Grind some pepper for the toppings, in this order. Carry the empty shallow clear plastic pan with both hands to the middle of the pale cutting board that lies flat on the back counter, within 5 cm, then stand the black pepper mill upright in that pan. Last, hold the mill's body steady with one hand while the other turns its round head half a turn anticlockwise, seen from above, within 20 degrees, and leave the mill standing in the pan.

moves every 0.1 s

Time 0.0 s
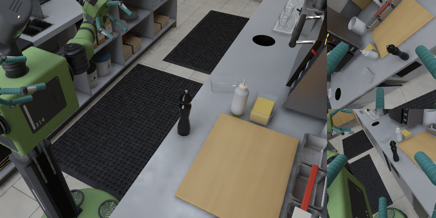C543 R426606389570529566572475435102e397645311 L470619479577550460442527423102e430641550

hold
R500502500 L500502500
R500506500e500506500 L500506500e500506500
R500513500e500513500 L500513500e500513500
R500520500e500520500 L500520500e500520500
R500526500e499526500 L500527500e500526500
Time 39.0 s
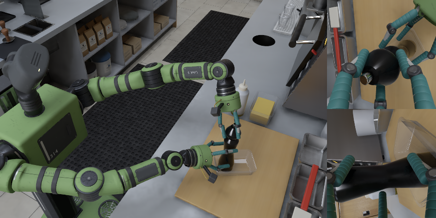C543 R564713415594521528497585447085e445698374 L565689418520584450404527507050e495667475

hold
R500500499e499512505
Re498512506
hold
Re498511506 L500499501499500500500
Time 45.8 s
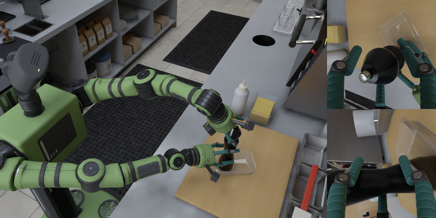C543 R566713416594521527496585447061e446696382 L565689418550584521496527404068e490661454

L500500500500512500500
L500500500500518500500
L500500500500521500500
L500500500500522500500
L500500500500522500500
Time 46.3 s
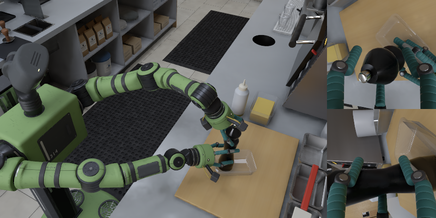C543 R566714416594521527496585447061e446696382 L565689418554584508472527408068e493661466

L500500499500522500500
L500500499500522501500
L500500500500522501500
L500500500499522500500
L499500500499522500500
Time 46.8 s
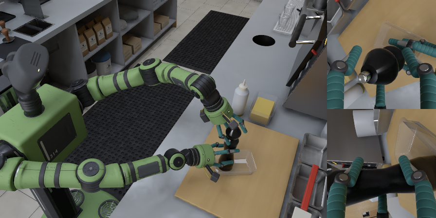C543 R566714416594521527496585447061e446696382 L565689418553584487439527425068e494664476

L500500500500522500500
L500499500500522500500
L500500499500522500500
L500500500500522500500
L499500500500522500500
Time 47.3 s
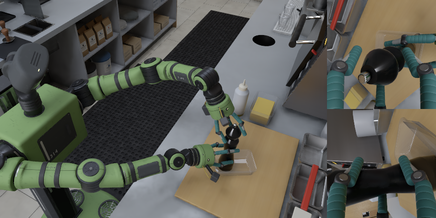C543 R566714416594521527496585447061e446696382 L565689418546584471419527448068e495666482

L500499500500522500500
L500499500500522500500
L500500499500523500500
L499500499500523500500
L499500500500522500500
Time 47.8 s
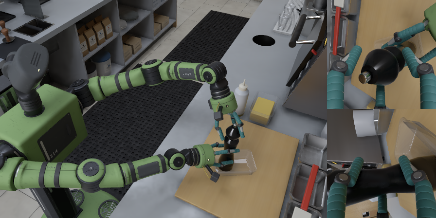C543 R566714416594521527496585447061e446696382 L565688418532584456405527483068e495668482

L499500500500521500500
L499500500500518500500
L500500499500515500500
L500500500500510500500
L500500500500507500460
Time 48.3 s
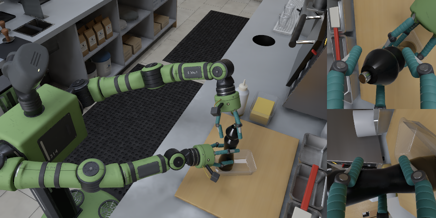C543 R566714416594521527496585447061e446696382 L565688418520584449404527507068e495668475

L499500500500505500460
L500500500500504500460
L499500499500501500460
L499500499500497500490
L499500500500490500490
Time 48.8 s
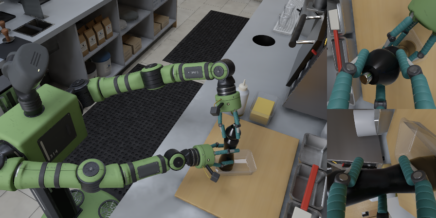C543 R566714416594520527497584446061e446696382 L565688418519584450404527508050e495667474

L500500500499484501490
L500500500499479501500
L500500500499478500500
L499500500499478500500
L499500500499478500500
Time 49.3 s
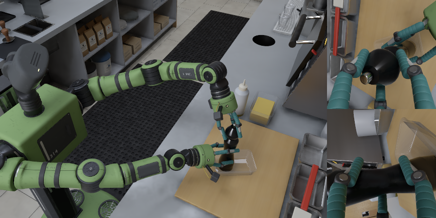C543 R566713416594520527498584446061e446696382 L565688418534584458406527478050e495668481

L500500500499477500500
L500500500499477500500
L500500500499477500500
L499500500499478500500
L499500500499478500500
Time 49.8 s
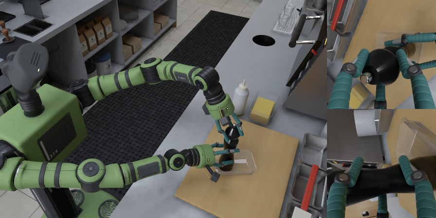C543 R566713416594520527498584446061e446697382 L565688418547584473420527447050e495667482

L499500500499478500500
L499500500499477501500
L499500500499477501500
L499500499499477501500
L499500499499477500500
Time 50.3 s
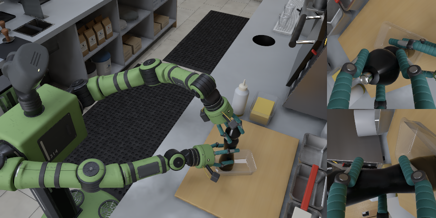C543 R567713416594520527498584446061e446697382 L565688418553584489441527424050e494664477

L499500499500477500500
L499500500500478500500
L499500500500478500500
L499500500499477500500
L499500500499477500500
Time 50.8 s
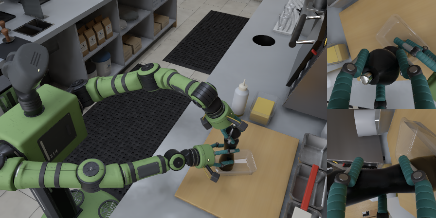C543 R567713416594520527498585447061e446697382 L565688419553584509474527407050e493662466

L498500500500478500500
L498500499500481500500
L498500499500485500500
hold
hold
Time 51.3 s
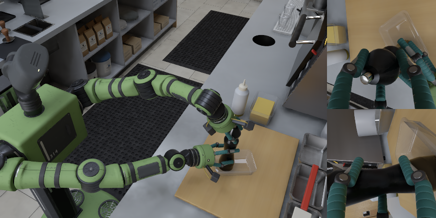C543 R567713416594519528498585447061e446697382 L565688418550584522496527404050e490662455

hold
R500500500500500500500 L500500500
L500500500
hold
hold
R500500500500500500523 L500500500500500500528
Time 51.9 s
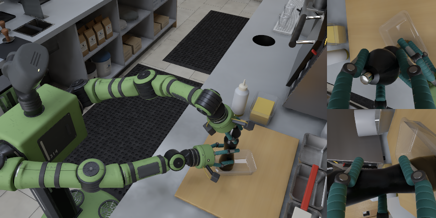C543 R567713416594519528498585447061e446697382 L565688419550584521496527404050e490662454

R500500501500500501500 L499500500
R499499501
L499499500
hold
hold
R499501500500500501500 L499499499
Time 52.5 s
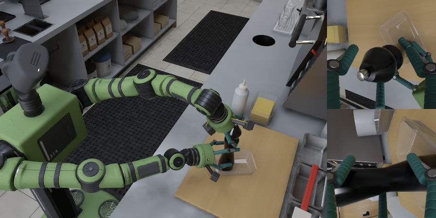C543 R566713416594520528497585447084e446696382 L565688418550584522497527404078e490662455

R493502499 L496493498
R485498496 L492485496
R475492491e492516449 L486476495
R466484487 L479469494
R459482487 L474464495
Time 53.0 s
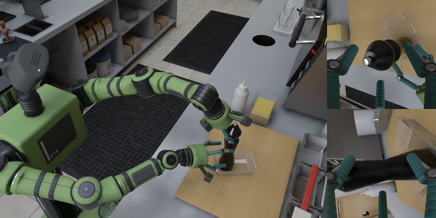C543 R559711414594521527496585447084e443701366 L561681417550584521496527404078e489658454

R457477488 L468470502
R460475489 L463480510
R469477492 L467491515e502487537
R479483495 L475497513e498487529
R488491498 L486500508
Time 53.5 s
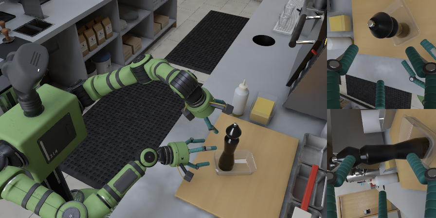C543 R542701409594521527497585447084e437703349 L546672420551584521496527404078e488651465

hold
hold
hold
hold
hold
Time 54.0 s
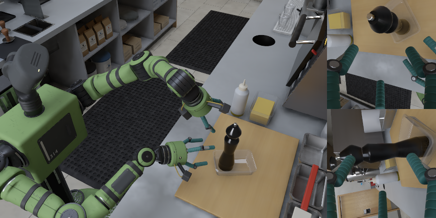C543 R541700409594521527496585447084e436702348 L545672421550584522496527404078e487650467

hold
hold
hold
hold
hold
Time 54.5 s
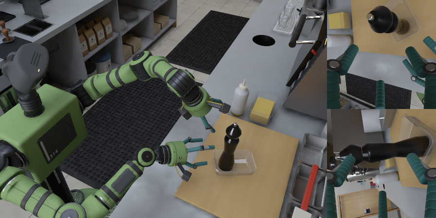C543 R541700409594521528496585447084e436702348 L545672421550584522496527404078e487650467

hold
hold
hold
hold
hold
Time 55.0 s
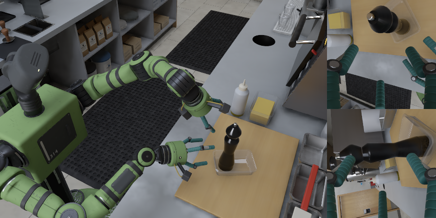C543 R541700409594521528496585447084e436702348 L545672421550584522496527404078e487650467

done
